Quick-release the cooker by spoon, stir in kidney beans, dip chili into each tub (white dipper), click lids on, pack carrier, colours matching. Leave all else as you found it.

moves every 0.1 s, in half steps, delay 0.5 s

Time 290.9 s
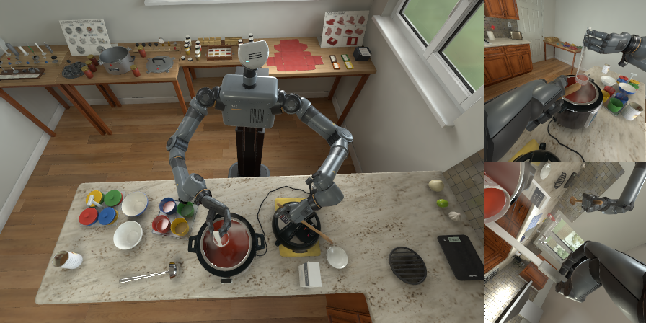C559 R479704301502491400600504502014t517528624i525558624m506558624r487557620e416736419 L542731331444574537552496585000t557401577i525454556m506456553r486458547e619717413

Rr499500500
Rr499499500
Rr499499500
Rr499499500
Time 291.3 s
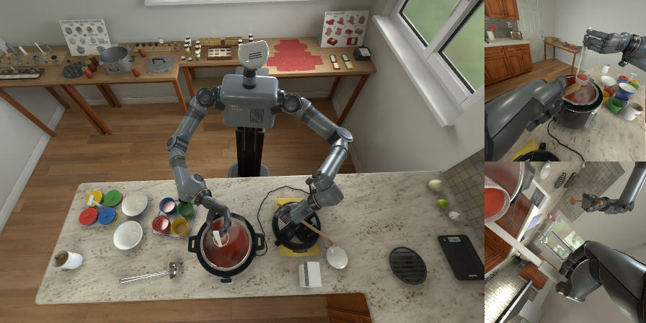C559 R479704301502491400600504502014t517528624i525558624m506558624r487557620e416736419 L542731331444574537552496585000t557401577i525454556m506456553r486458547e619717413

hold
hold
hold
hold
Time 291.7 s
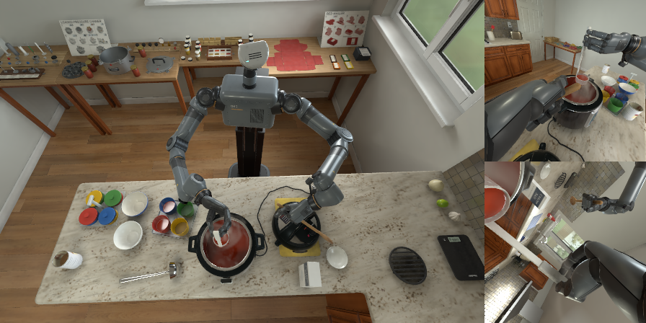C559 R479704301502491400600504502014t517528624i525558624m506558624r487557620e416736419 L542731331444574537552496585000t557401577i525454556m506456553r486458547e619717413

hold
hold
hold
hold
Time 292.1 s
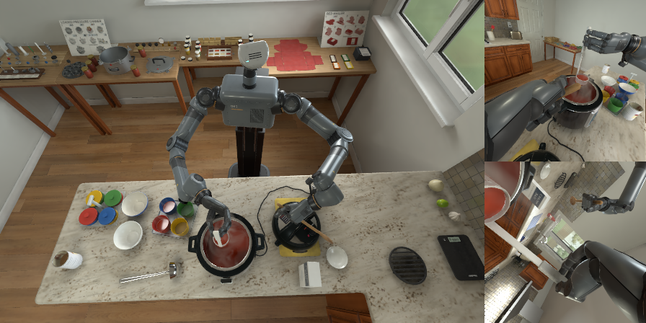C559 R479704301502491400600504502014t517528624i525558624m506558624r487557621e416736419 L542731331444574537552496585000t557401577i525454556m506456553r486458547e619717413

hold
hold
hold
hold
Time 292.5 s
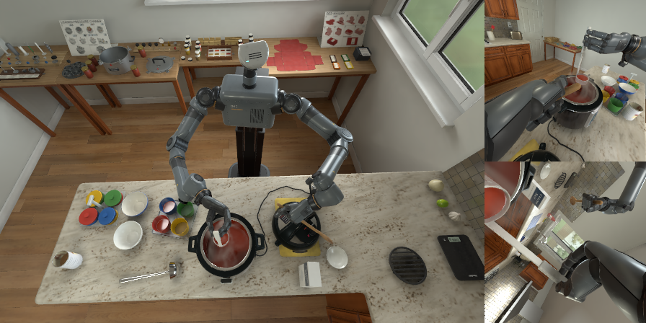C559 R479704301502491400600504502014t517528624i525558624m506558624r487557621e416736419 L542731331444574537552496585000t557401577i525454556m506456553r486458547e619717413

hold
hold
R498498501
R489498504500498500500
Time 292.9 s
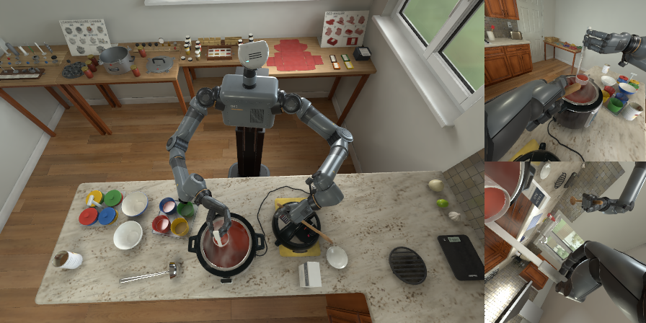C559 R479704301502491400600504502014t517528624i525558624m506558624r487557621e416736419 L542731331444574537552496585000t557401577i525454556m506456553r486458547e619717413

R476496509500494500500
R461494515500490500500
R448492520499488498500
R433494526499486498500
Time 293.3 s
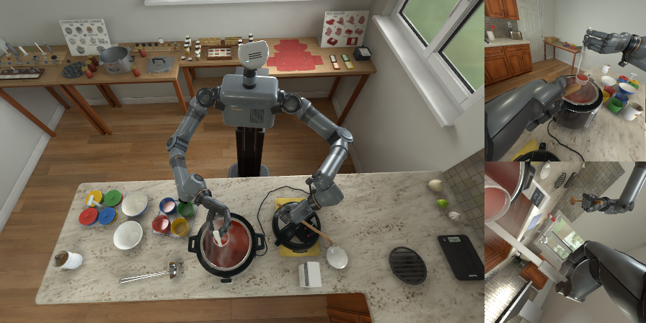C559 R479704301502491400600504502014t517528624i525558624m506558624r487557621e416736419 L542731331444574537552496585000t557401577i525454556m506456553r486458547e619717413

R424494531500482500500
R421500534500480500500
R424508535500482500500
R425516539500482500500
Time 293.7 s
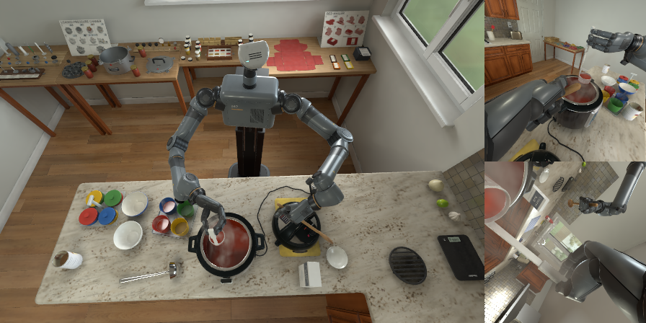C559 R473704303508491401600504507014t517528624i525558624m506558624r487557621e415738421 L542731331444574537552496585000t557401577i525454556m506456553r486458547e619717413

R428522540500482500500e487512526
R431530537502482499500
R436536533502484499500
R437542526500486500500
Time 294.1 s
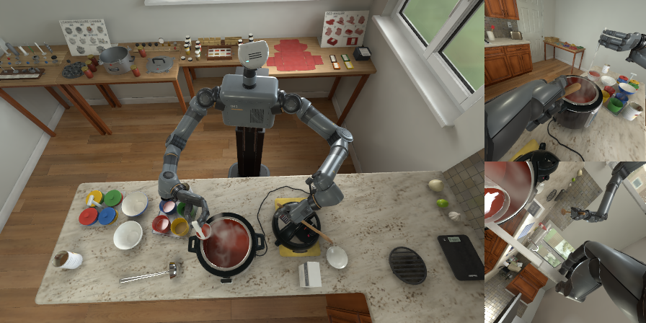C559 R458703310521491403598504520014t517528624i525558624m506558624r487557621e411741427 L542731331444574537552496585000t557401577i525454556m506456553r486458547e619717413

R441550520500488500500
R446560514501488502500
R450566510501490502500
R453568505502492499500
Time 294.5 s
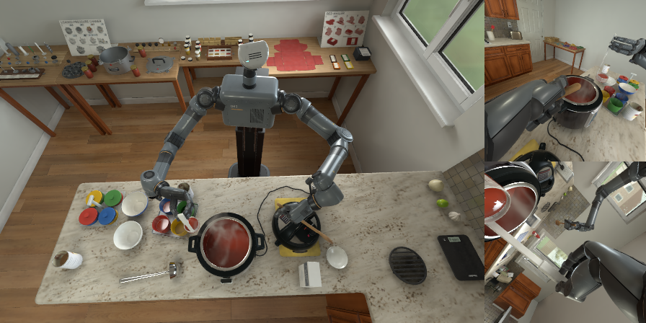C559 R443708318533491406594504533014t517528624i525558624m506558624r487557621e408743433 L542731331444574537552496585000t557401577i525454556m506456553r486458547e619717413

R455570504502492499500
R455570504500490500500
R455568504501490502500t504536485i498480491m500489495r499499500
R461560504503492501500
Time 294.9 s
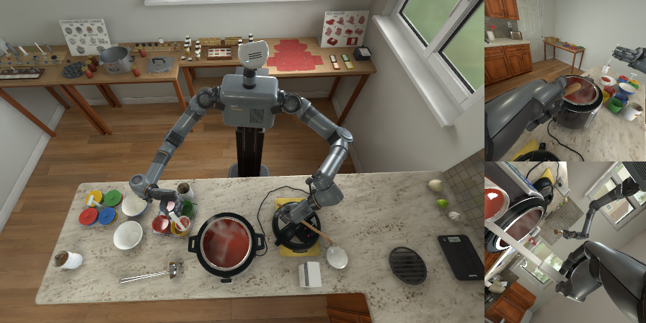C559 R431720323542490410591504542014t517528624i525558624m506558624r487557621e406744436 L542731331444574537552496585000t557401577i525454556m506456553r486458547e619717413

R469548503502494499500r499498500
R477536502500496500500
R484524502r499497499
R492512501
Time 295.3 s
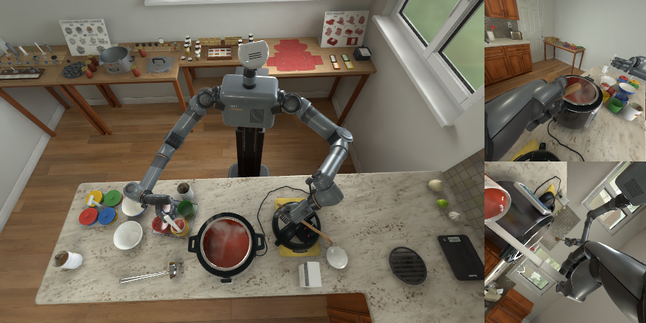C559 R420735324548490413588504548014t517528624i525558624m506558624r487557621e407743434 L542731331444574537552496585000t557401577i525454556m506456553r486458547e619717413

hold
hold
Rt505536485r499498500
hold
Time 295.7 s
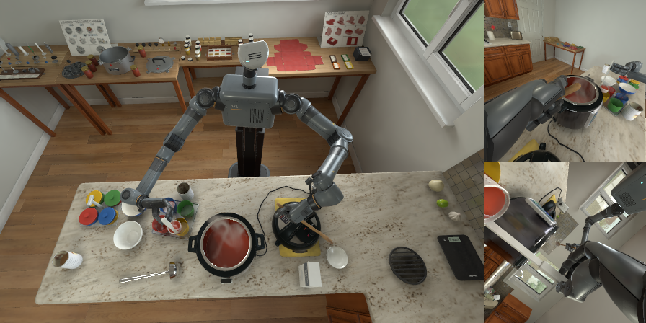C559 R414745324551490415586504551014t516528624i525558624m506559624r487557621e409739427 L542731331444574537552496585000t557401577i525454556m506456553r486458547e619717413

R501498502r499498499
Rr499497499
hold
R501498502r499498499
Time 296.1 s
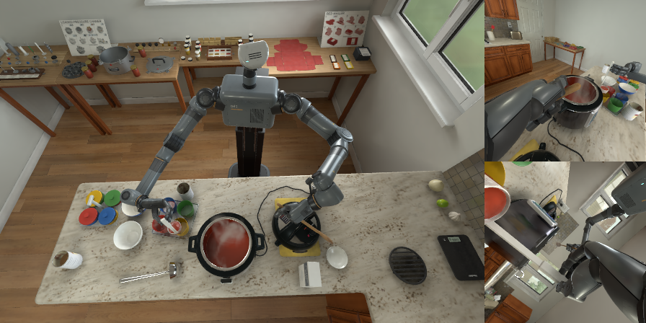C559 R413746324551491415586504551014t516528624i525559624m506559624r487557621e409738426 L542731331444574537552496585000t557401577i525454556m506456553r486458547e619717413

hold
hold
hold
Rr499499500
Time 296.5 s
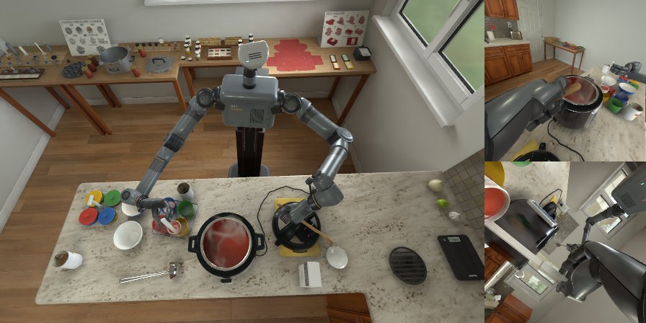C559 R413746324551491415586504551014t516528624i525559624m506559624r487557621e409738427 L542731331444574537552496585000t557401577i525454556m506456553r486458547e619717413

hold
hold
Rm500488494r499498500
hold
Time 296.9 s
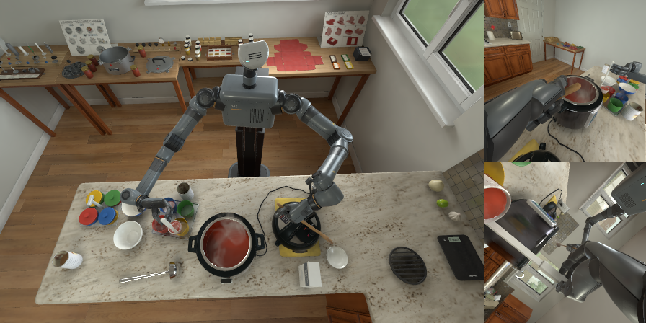C559 R413746324551491415586504551014t516528624i525559624m506559624r487557620e409738427 L542731331444574537552496585000t557401577i525454556m506456553r486458547e619717413

hold
Rt506535485r499498499
hold
hold
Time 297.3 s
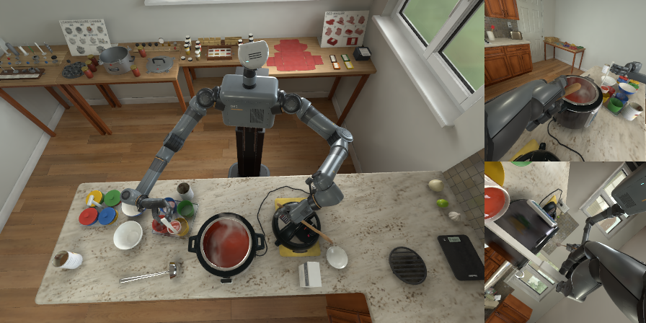C559 R413746324551491415586504551014t516529624i525559624m506559625r487557621e409738427 L542731331444574537552496585000t557401577i525454556m506456553r486458547e619717413

Rr499499500
hold
hold
hold
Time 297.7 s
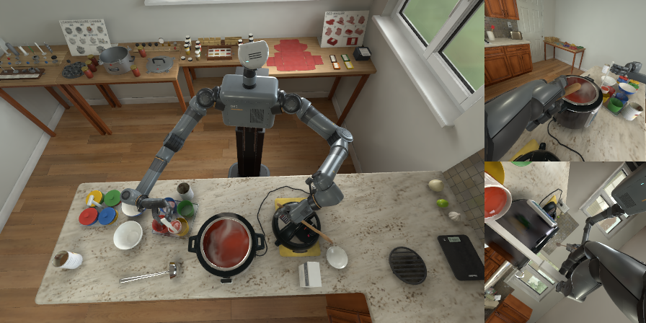C559 R413746324551491415586504551014t517528624i525559624m506559624r487556621e409738427 L542731331444574537552496585000t557401577i525454556m506456553r486458547e619717413

hold
hold
hold
hold
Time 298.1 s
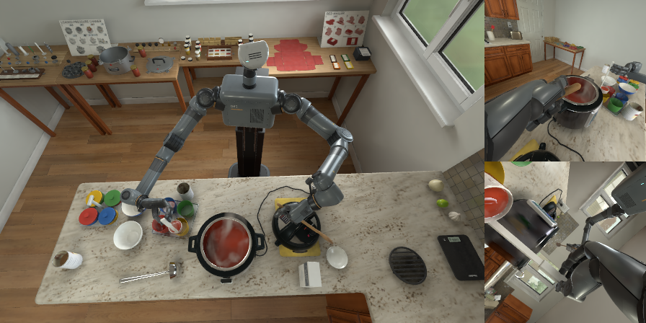C559 R413746324551491415586504551014t518528624i525559624m506559624r487556620e409738427 L542731331444574537552496585000t557401577i525454556m506456553r486458547e619717413

hold
hold
hold
Rt504535485r499499500
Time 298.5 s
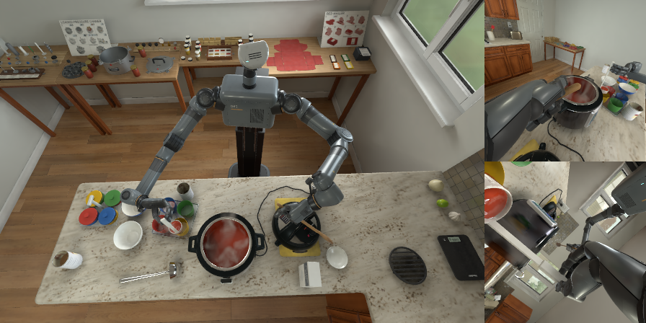C559 R413746324551491415586504551014t518529624i525559624m506559624r487556621e409738427 L542731331444574537552496585000t557401577i525454556m506456553r486458547e619717413

hold
hold
hold
hold
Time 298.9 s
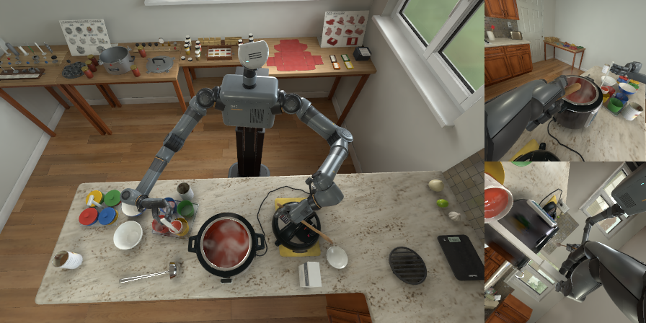C559 R413746324551491415586504551014t518528624i525559624m506559624r487556621e409738427 L542731331444574537552496585000t557401577i525454556m506456553r486458547e619717413

hold
hold
hold
hold
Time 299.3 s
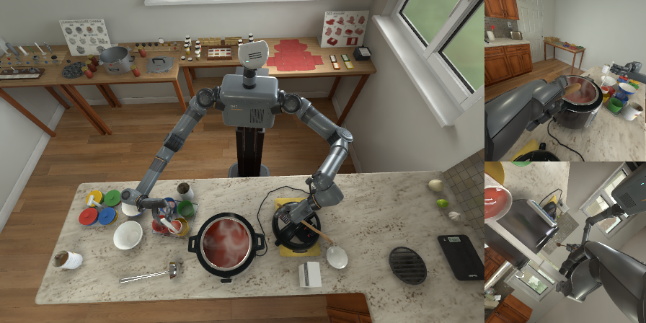C559 R413746324551491415586504551014t517529624i525559624m506559624r487556621e409738427 L542731331444574537552496585000t557401577i525454556m506456553r486458547e619717413

hold
hold
Rt504535485r499498499
hold
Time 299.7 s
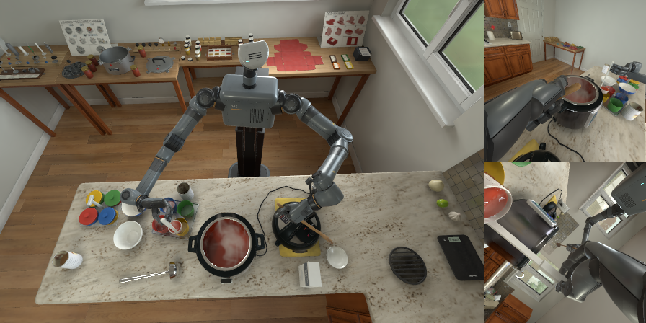C559 R413746324551491415586504551014t517529624i525559624m506559624r487556621e409738427 L542731331444574537552496585000t557401577i525454556m506456553r486458547e619717413

hold
Rr499499500
hold
hold
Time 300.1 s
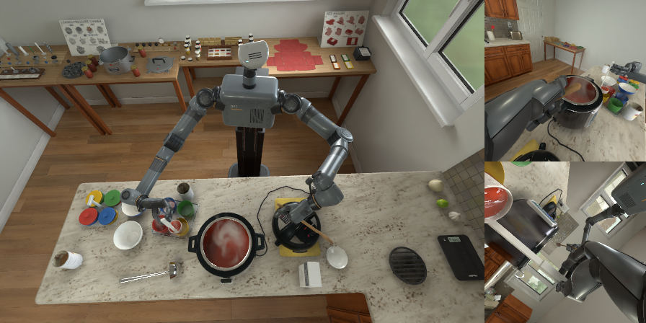C559 R413746324551491415586504551014t517529624i525559624m506559624r487556621e409738427 L542731331444574537552496585000t557401577i525454556m506456553r486458547e619717413

hold
hold
hold
hold
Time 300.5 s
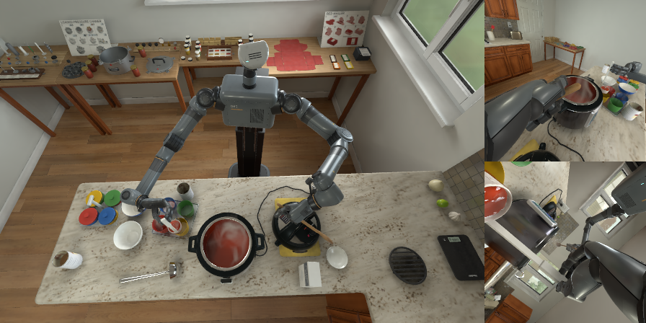C559 R413746324551491415586504551014t517529624i525559624m506559624r487556621e409738427 L542731331444574537552496585000t557401577i525454556m506456553r486458547e619717413

hold
hold
hold
hold
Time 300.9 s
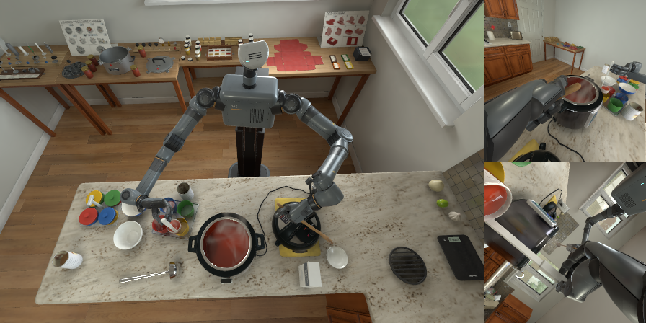C559 R413746324551491415586504551014t516529624i525559624m506559624r487556621e409738427 L542731331444574537552496585000t557401577i525454556m506456553r486458547e619717413

hold
hold
hold
hold
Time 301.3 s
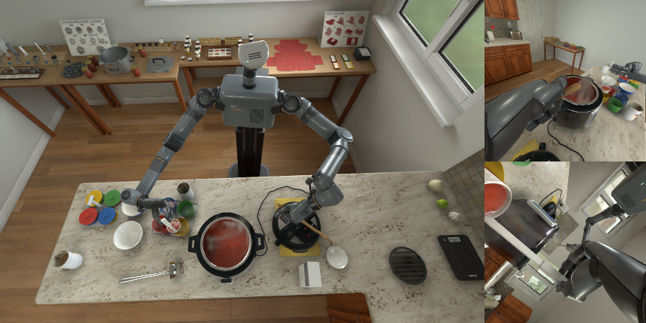C559 R413746324551491415586504551014t516529624i525559624m506559624r487556621e409738427 L542731331444574537552496585000t557401577i525454556m506456553r486458547e619717413

hold
R518502513492500514500
R534506523485500527500
R542506531480500533500
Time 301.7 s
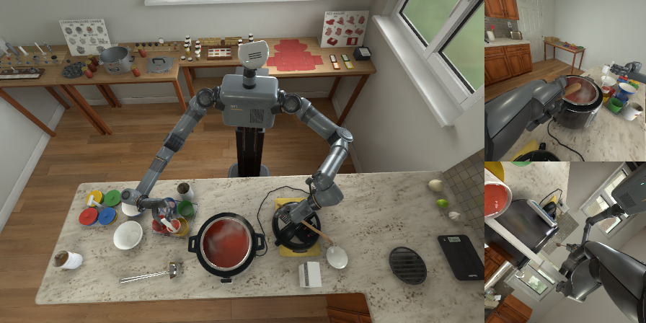C559 R413746324551491415586504551014t516529624i525559624m506559624r487556621e409738427 L542731331444574537552496585000t557401577i525454556m506456553r486458547e619717413

R542504531478500532500
R543508529480498531500
R542510527480498533500e492520546
R542512527480500533500
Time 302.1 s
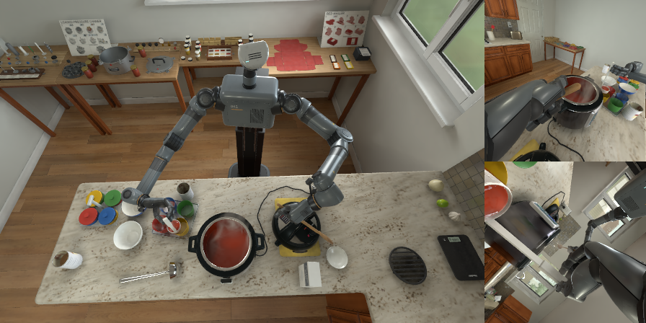C559 R416746326552491415585512551014t517529624i525559624m506559625r487556620e408740429 L542732331444574537552496585000t557401577i525454556m506456553r486458547e619717413

R542518527480500531500
R538522526480500531500
R537528524480498533500
R537532524480498533500
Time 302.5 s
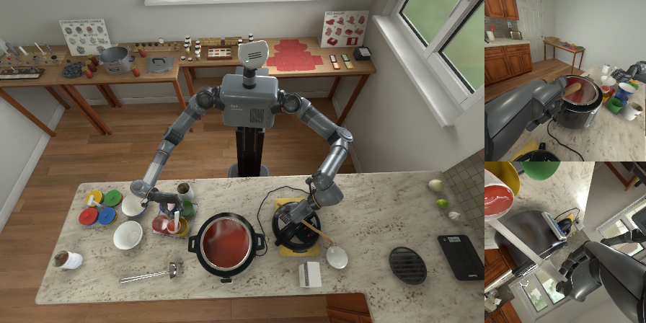C559 R425748332554491416579539547014t517529624i525559624m506559624r487556620e404746442 L542731331444574537552496585000t557401577i525454556m506456553r486458547e619717413

R536536523480500533500
R534538523480500533500
R534536523480500531500
R531538520480500531500
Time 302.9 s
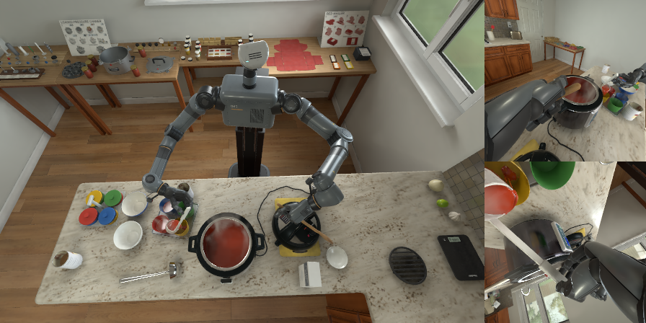C559 R434753338556492417567563539014t517529624i525559624m506559624r487556620e402749452 L542731331444574537552496585000t557401577i525454556m506456553r486458547e619717413

R529542519480500533500
R523546517480500533500
R520548514480500533500
R519550512480500533500
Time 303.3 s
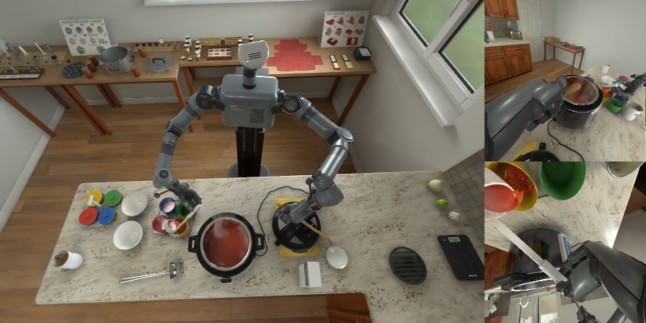C559 R442761342558494419549582529014t517529624i525559624m506559624r487556620e401751460 L542731331444574537552496585000t557401577i525454556m506456553r486458547e619717413

R517550511482498532500
R517550511482500532500
R517552511480500533500e509510518
R517552511480500533500
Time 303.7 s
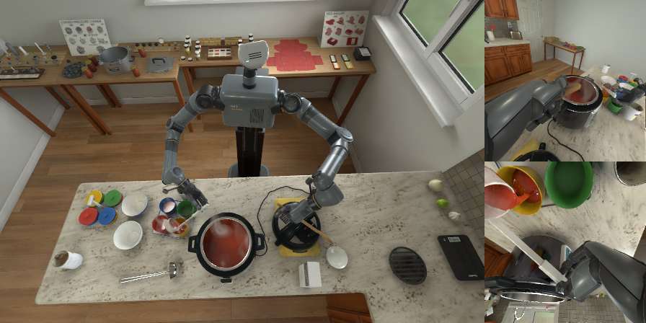C559 R448770346559495419528595515014t517529624i525559624m506559624r487556620e401752467 L542731331444574537552496585000t557401577i525454556m506456553r486458547e619717413

R515548511482500530500
R509530507488500519500
R503510503
hold
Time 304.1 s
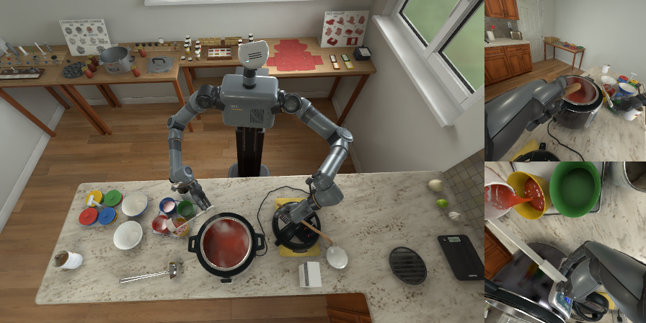C559 R452781348560498420504600501014t517529624i525559624m506559624r487556620e402753471 L542731331444574537552496585000t557401577i525454556m506456553r486458547e619717413

hold
hold
hold
hold
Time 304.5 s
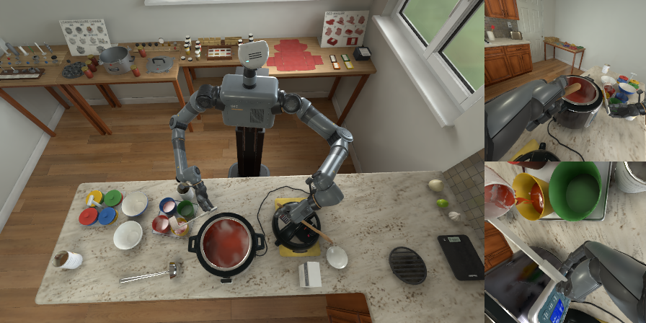C559 R455790350560500420487599490014t517529624i525559624m506559624r487556620e404756474 L542731331444574537552496585000t557401577i525454556m506456553r486458547e619717413

hold
hold
hold
hold
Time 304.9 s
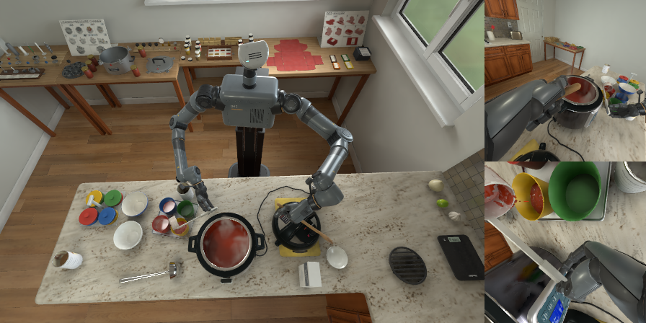C559 R455790350560500420487599490014t517529624i525559624m506559624r487556620e404756474 L542731331444574537552496585000t557401577i525454556m506456553r486458547e619717413

hold
hold
hold
hold
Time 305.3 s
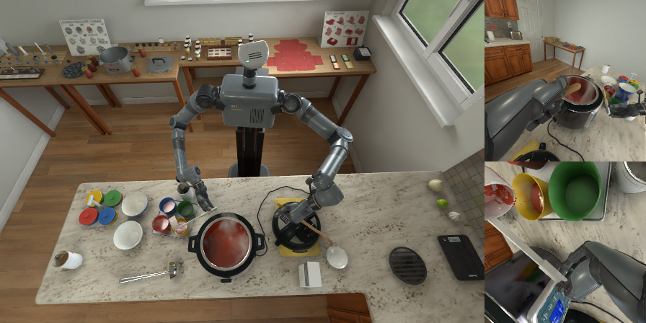C559 R455790350560500420487599490014t517529624i525559624m506559624r487556620e404756474 L542731331444574537552496585000t557401577i525454556m506456553r486458547e619717413

hold
hold
hold
hold
